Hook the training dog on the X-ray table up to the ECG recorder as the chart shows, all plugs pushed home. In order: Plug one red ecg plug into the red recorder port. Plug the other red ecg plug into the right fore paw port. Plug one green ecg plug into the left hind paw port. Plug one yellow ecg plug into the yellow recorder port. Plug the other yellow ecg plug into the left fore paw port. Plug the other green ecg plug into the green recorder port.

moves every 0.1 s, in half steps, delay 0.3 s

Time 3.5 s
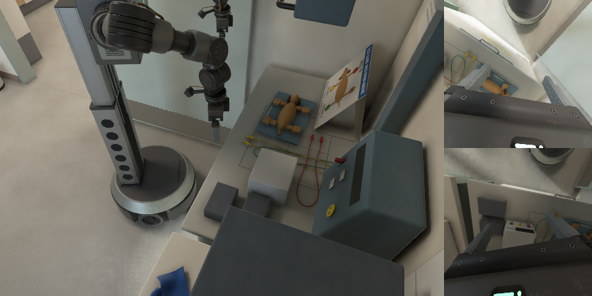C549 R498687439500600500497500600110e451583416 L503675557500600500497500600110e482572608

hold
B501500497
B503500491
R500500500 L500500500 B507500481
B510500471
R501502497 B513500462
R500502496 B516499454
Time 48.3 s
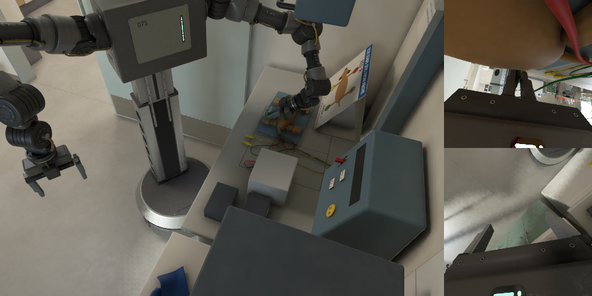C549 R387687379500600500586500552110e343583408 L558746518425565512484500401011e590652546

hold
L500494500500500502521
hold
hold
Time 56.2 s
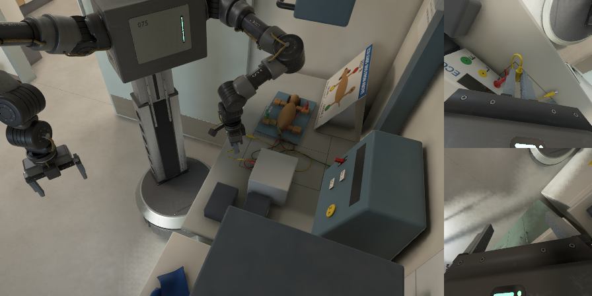C549 R387686379500600500586500552110e343583408 L518736455513599492486510598011e558636475

L532496477507538484500
L529496482506530487500
L516496489505518493500
L506498497
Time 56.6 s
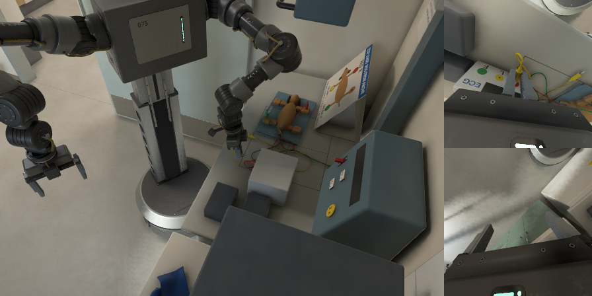C549 R387686379500600500586500552110e343583408 L523736449522597490523505597011e554632471

hold
hold
hold
L499524486
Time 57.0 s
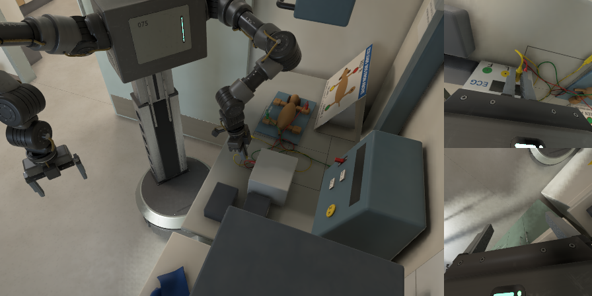C549 R387686379500600500586500552110e343583408 L527735447526596490537500593011e553631470

L500546469
L502552467
L502540471
L504528479498502498500
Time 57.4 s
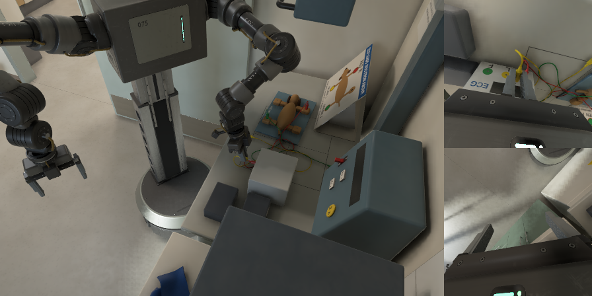C549 R387686379500600500586500552110e343583408 L526738445526596490537500593011e552632470

L507520484
L508510490
L509506492
L509502494
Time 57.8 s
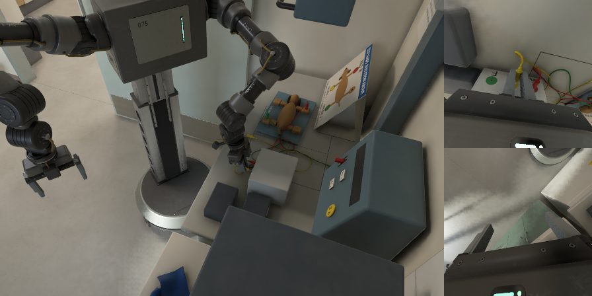C549 R387687379500600500586500552110e343583408 L527746440527596490538500593011e549639469

L511500496
L511500496
L511500496
hold
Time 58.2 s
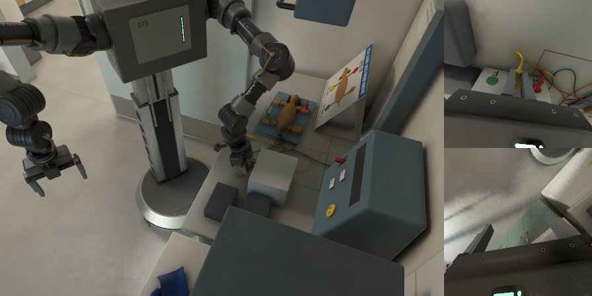C549 R387686379500600500586500552110e343583408 L529747438527596489538500593011e549640469

hold
L504500499500500500500
hold
hold
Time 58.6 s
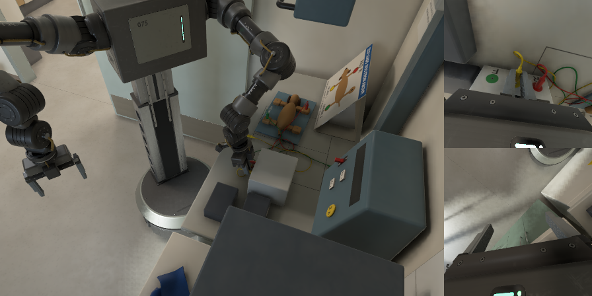C549 R387686379500600500586500552110e343583408 L530747438526596489538500593011e550639470

L511500496
L517500493
L522500489
L521500492
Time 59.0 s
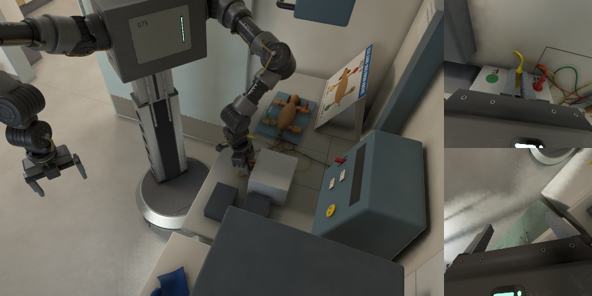C549 R387686379500600500586500552110e343583408 L530747438526596489538500593011e550639470

hold
hold
L511500496
L504500497
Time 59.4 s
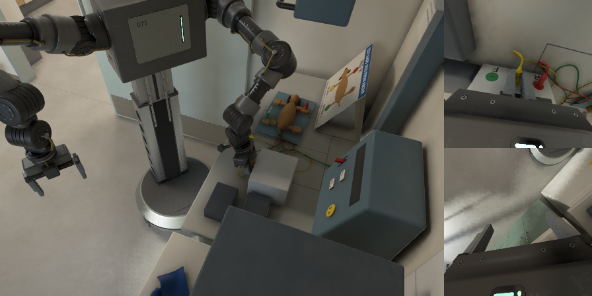C549 R386686379500600500586500552110e343583408 L532747437525596490538500593011e551639471

hold
hold
L504500499
hold
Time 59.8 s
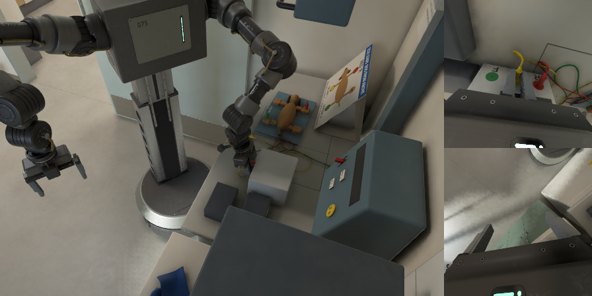C549 R387686379500600500586500552110e343583408 L532747437526596490538500593011e551639470

hold
L502500500501500506500
L500498500504500509500
L504498499504500509500
L507500496
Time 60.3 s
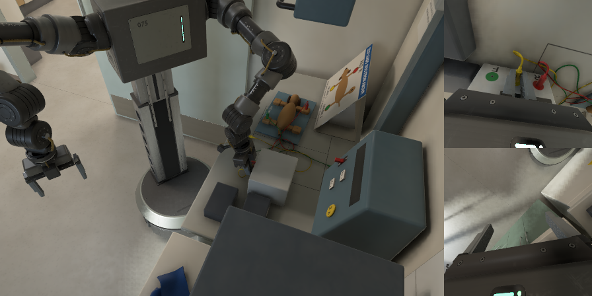C549 R387686379500600500586500552110e343583408 L532747437526596489538500593011e551639470

L513500495
L517500493
L519500492
hold
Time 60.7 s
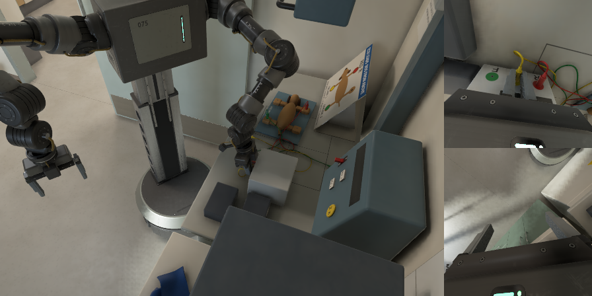C549 R387686379500600500586500552110e343583408 L532747437521597492538500593011e553638472

hold
L517500493
L511500496
L504500497
hold
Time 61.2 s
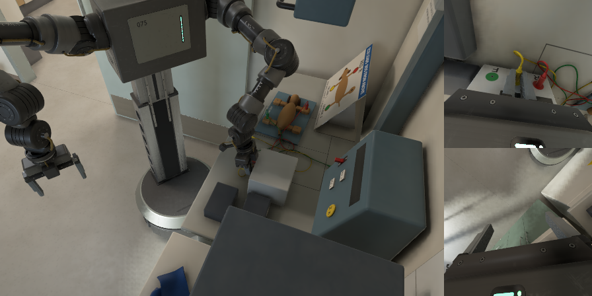C549 R386686379500600500586500552110e343583408 L532747437520598492538500593011e553639472

hold
L504500499
hold
hold
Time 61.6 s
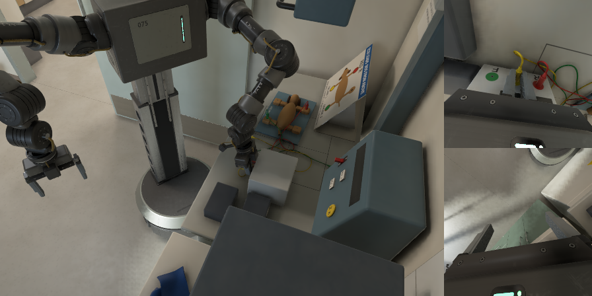C549 R387686379500600500586500552110e343583408 L532747437521598492538500593011e553638472

L502504500495500487500
L502506500491500477500
L504504499492500481500
L507502496
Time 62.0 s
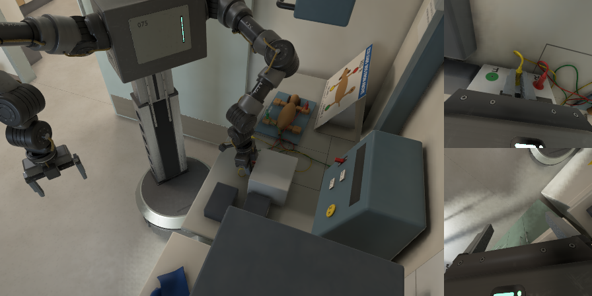C549 R387686379500600500586500552110e343583408 L532747437521597491538500593011e553639472

L513500493
L517500493
L519500492
hold
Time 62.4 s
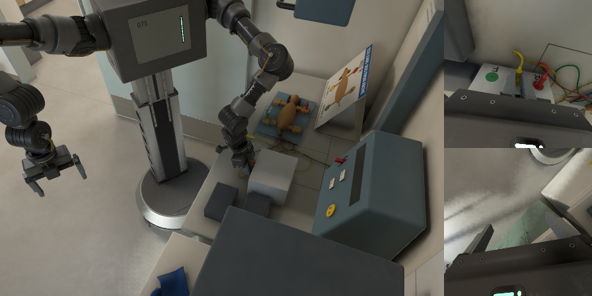C549 R386687379500600500586500552110e343583408 L532747437531594488538499593011e548640469

hold
L517500493
L511500496
L506500497
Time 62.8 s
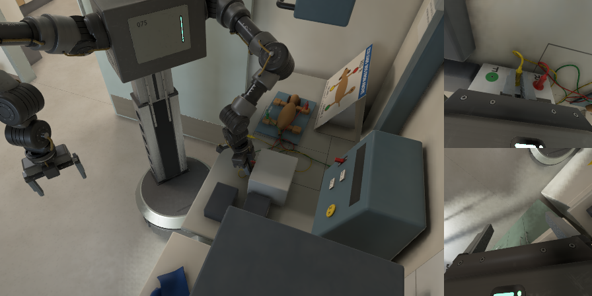C549 R386686379500600500586500552110e343583408 L532747437529595488538500593011e549640469

L504500499
hold
hold
hold
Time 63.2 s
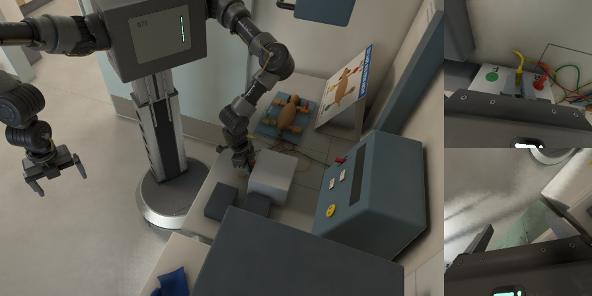C549 R387686379500600500586500552110e343583408 L532747437530595488538500593011e549640469

L504498499501500506500
L502496500505500515500
L500496500508500521500
L500496500508500521500
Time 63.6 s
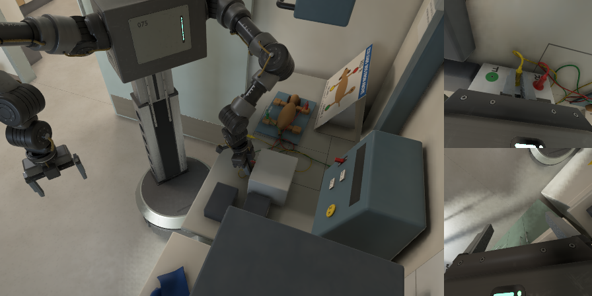C549 R387686379500600500586500552110e343583408 L532747437530595488538500593011e549640469

L504498497505500513500
L507498496503500506500
L513500493
L519500492
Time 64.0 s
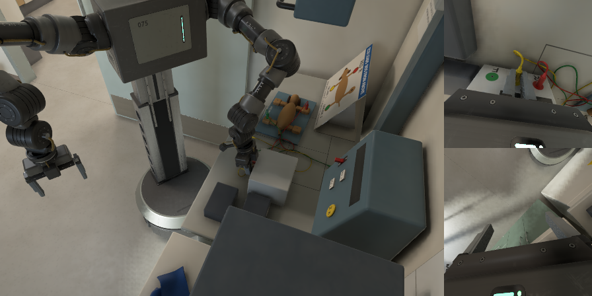C549 R387686379500600500586500552110e343583408 L532747437518598493538500593012e554638472

hold
hold
hold
L517500493498500498500
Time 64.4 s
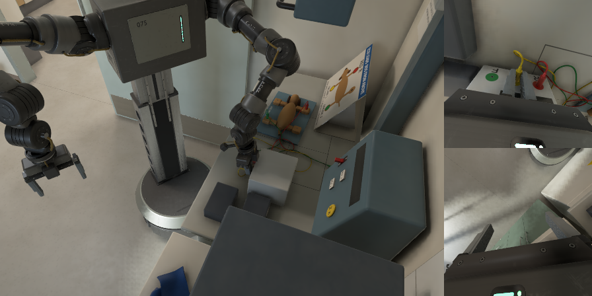C549 R386686379500600500586500552110e343583408 L532746437516599494538499593011e555638473

L511500494
L506500497
L504500497
hold
hold
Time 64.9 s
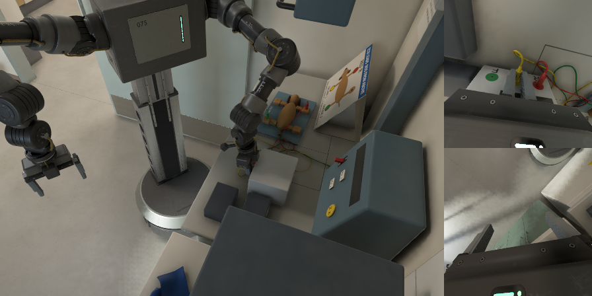C549 R386686379500600500586500552110e343583408 L532747437515599494538500593011e555638473

hold
L504502499496500489500
L504506499491500477500
L502508500488500470500
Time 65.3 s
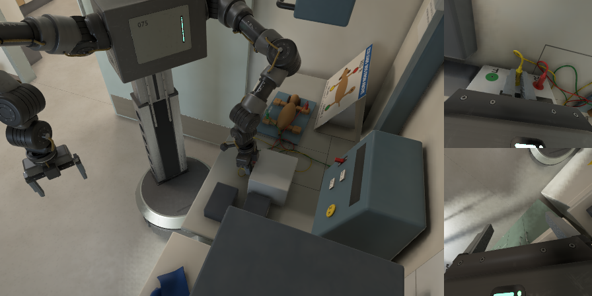C549 R387686379500600500586500552110e343583408 L532747437516598494538500593011e555638473

L502506500488500470500
L504504497492500481500
L509502496
L513502493
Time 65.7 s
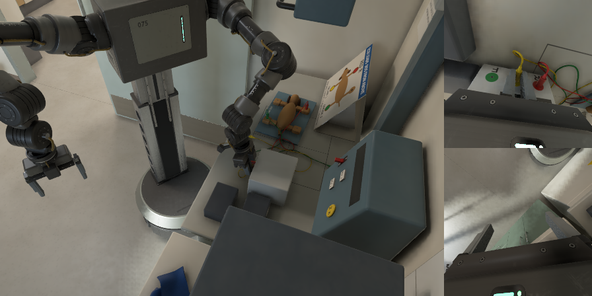C549 R387686379500600500586500552110e343583408 L532747437529595489538500593011e549640470

L519502492
hold
hold
hold
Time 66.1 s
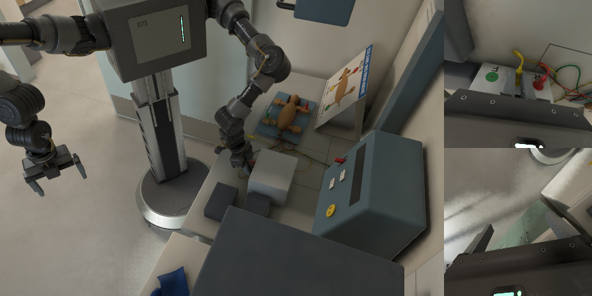C549 R386686379500600500586500552110e343583408 L532748437535593486537499593012e546641468

hold
L511504494
L506504497
L504504497
hold
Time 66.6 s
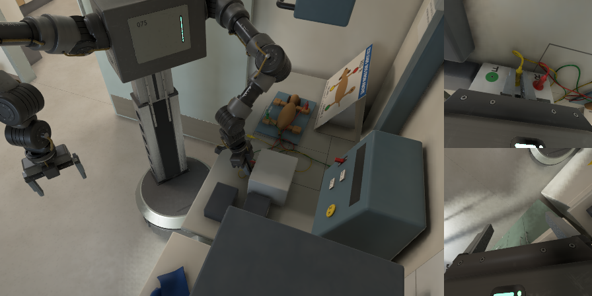C549 R386686379500600500586500552110e343583408 L532747437535593487537499593012e546641468

hold
hold
L502500500502500510500
L500496500506500519500
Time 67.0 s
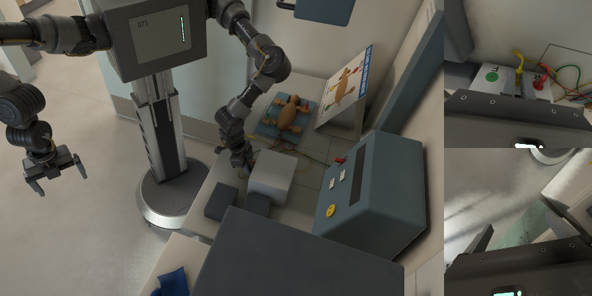C549 R387686379500600500586500552110e343583408 L532748437535592486537499593012e546641468

L498496500505500517500
hold
hold
hold
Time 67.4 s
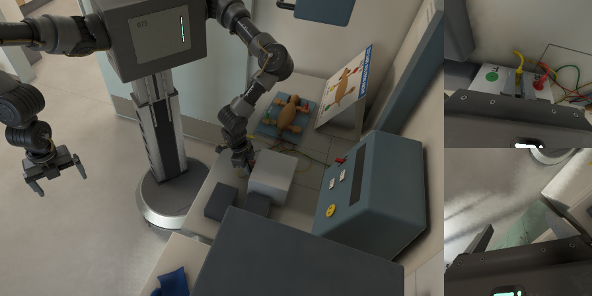C549 R387687379500600500586500552110e343583408 L532747437530595488537500593011e549640469

hold
L507500496
L513500493
L521500492
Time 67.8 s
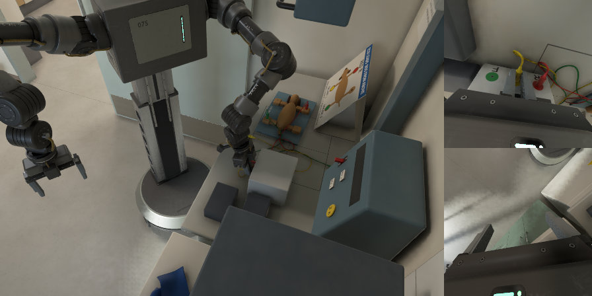C549 R387686379500600500586500552110e343583408 L532747437527596489537500593012e550639470

L524500489
L524502489500500498500
hold
hold
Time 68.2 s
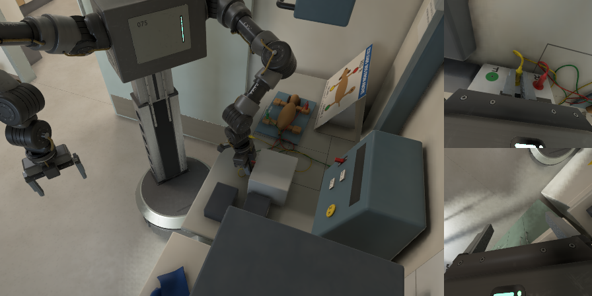C549 R386686379500600500586500552110e343583408 L532747437525596490538500593012e551639471

L515502493
L506502497
L498500500
L496500501
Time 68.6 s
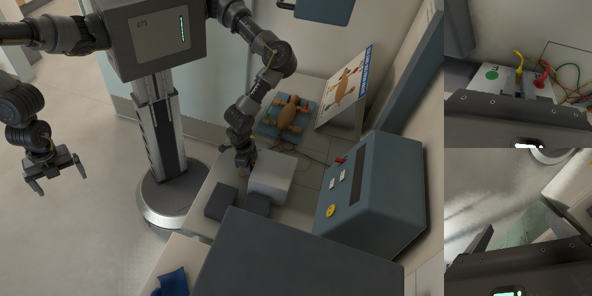C549 R386686379500600500586500552110e343583408 L533747437525596490538500593012e552639471

hold
L496500501
hold
hold
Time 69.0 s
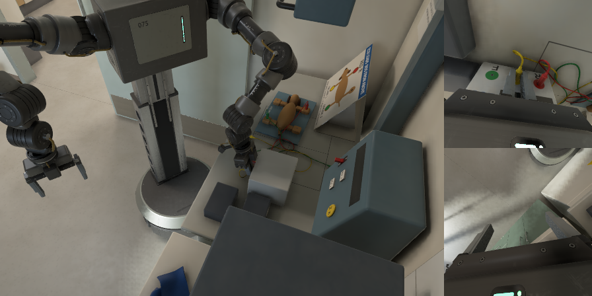C549 R387686379500600500586500552110e343583408 L533747437527596490537500593012e551639470

L496500501500500500520
hold
hold
hold
